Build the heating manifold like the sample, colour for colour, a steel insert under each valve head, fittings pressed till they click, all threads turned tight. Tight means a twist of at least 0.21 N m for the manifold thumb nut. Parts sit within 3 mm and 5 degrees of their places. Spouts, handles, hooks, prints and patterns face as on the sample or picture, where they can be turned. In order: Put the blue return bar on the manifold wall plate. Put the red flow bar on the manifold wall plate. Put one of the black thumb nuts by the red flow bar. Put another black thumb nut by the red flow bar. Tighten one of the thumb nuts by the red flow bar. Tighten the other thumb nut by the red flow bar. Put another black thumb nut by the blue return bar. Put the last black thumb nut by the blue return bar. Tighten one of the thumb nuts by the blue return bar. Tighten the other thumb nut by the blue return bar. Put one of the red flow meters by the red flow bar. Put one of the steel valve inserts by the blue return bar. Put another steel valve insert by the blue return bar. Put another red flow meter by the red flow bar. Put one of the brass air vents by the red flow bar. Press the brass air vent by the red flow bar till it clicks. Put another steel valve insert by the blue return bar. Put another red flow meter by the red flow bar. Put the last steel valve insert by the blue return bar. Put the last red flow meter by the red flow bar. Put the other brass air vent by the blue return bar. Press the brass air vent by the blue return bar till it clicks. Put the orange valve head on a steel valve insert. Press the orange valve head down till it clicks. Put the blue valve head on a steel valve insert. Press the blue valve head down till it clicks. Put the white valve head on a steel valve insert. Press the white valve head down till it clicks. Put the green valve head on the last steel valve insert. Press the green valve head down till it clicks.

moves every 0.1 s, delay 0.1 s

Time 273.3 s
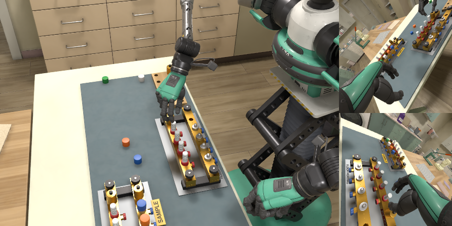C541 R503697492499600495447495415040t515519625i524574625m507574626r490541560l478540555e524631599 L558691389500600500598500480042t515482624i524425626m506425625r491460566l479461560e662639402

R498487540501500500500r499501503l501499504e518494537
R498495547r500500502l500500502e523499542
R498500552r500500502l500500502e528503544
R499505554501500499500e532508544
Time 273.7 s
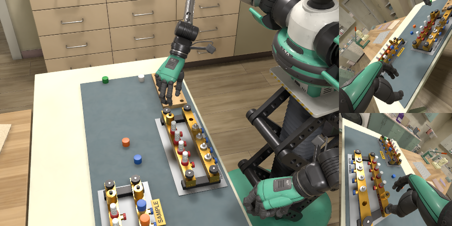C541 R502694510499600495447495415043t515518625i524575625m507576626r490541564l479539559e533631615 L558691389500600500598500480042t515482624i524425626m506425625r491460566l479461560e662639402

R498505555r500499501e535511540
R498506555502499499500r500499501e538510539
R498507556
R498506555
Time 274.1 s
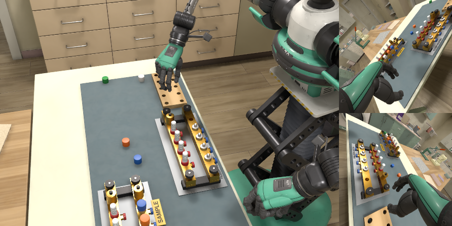C541 R502696530499600496448496415043t515518625i524575625m507576626r490540565l479539559e545634627 L558691389500600500598500480042t515482624i524425626m506425625r491460566l479461560e662639402

R498505556
R499505555501500500500
R499505555
R498506555
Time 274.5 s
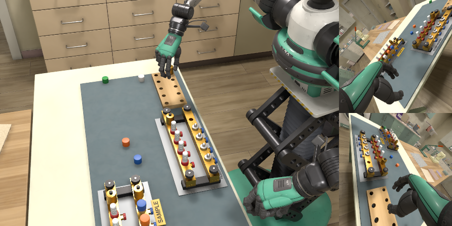C541 R501698552499600496447496415043t515518625i524575625m507576626r490540566l479539559e563639639 L558691389500600500598500480042t515482624i524425626m506425625r491460566l479461560e662639402

R498506555501500499500e537511510
R498508554e533511507
R498511551501500500500e527510504
R498516544e521505503
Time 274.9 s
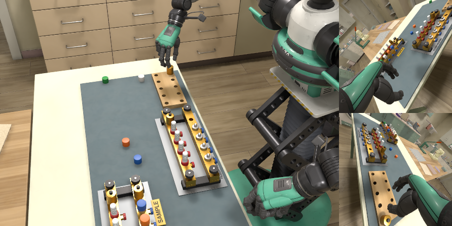C541 R500702576499600497447497415043t515518625i524575625m507576626r490540566l479539559e581645644 L558691389500600500598500480042t515482624i524425626m506425625r491460566l479461560e662639402

R499521534e512504501
R500522522
R500520510
R500513503501500500500
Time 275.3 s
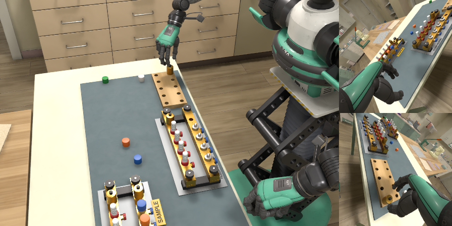C541 R500710587499600498447498415043t515518625i524575625m507576626r490540566l479539559e585646644 L558691389500600500598500480042t515482624i524425626m506425625r491460566l479461560e662639402

R500506500
hold
hold
hold
R499505499t500502500i500499500m500499500
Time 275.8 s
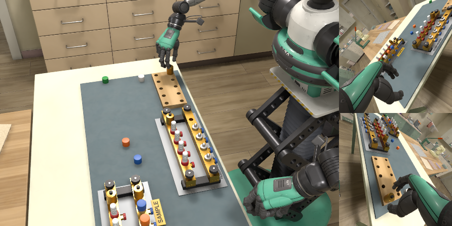C541 R500712587499600499447498415043t515518625i524575625m507576626r490540566l479539559e584645644 L558691389500600500598500480042t515482624i524425626m506425625r491460566l479461560e662639402

R499510499t500506499i499497500m500497499l500500499
R500513499t500503500i500498500m500497500l500500501
R500511499t500503500m500498500l501500500
R500508500t500507499i500497499m500496499r500500499l500500499
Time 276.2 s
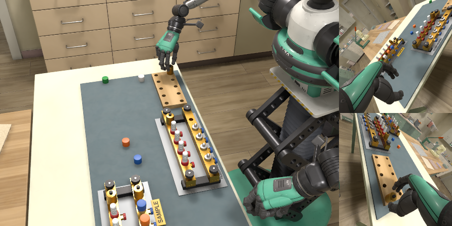C541 R499716586499600499447498415037t515521624i524573625m507573625r490540566l479539560e582645644 L558691389500600500598500480042t515482624i524425626m506425625r491460566l479461560e662639402

R500504500t500503500i500495500m500496500r500500501l501500500
Rt500504500m500495500
Rt500502501i500497501m500496501r500500501l500500501
Rt500503500i500496500m500495500
